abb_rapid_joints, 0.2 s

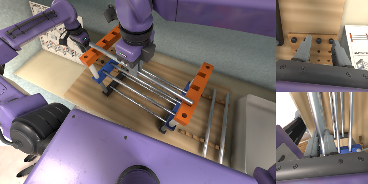R joints 137 4 84 95 106 100 -20, 312 105 348, 1 4 -100, 97 -25 0, 15. L joints 137 81 43 101 -49 -108 38, 460 459 174, 0 0 -100, 23 97 0, 49. Torso joints 738. Base. Head 20 64. Camera 109 22 633, 41 15 -90, 34 -94 0
T_ROB_R: MoveAbsJ [136.9,4.0,84.2,95.4,105.6,99.6,-19.5], vmax, fine, tool0;
T_ROB_R: g_MoveTo 15.0;
T_ROB_L: MoveAbsJ [137.0,80.7,43.3,100.8,-48.9,-107.5,37.8], vmax, fine, tool0;
T_ROB_L: g_MoveTo 48.7;
Set_torso [738.1];
Set_base [0.0,0.0,0.0];
Set_head [20.0,63.9];

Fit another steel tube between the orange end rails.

T_ROB_R: MoveAbsJ [136.4,4.3,84.1,96.5,105.4,98.6,-18.6], vmax, fine, tool0;
T_ROB_R: g_MoveTo 0.0;
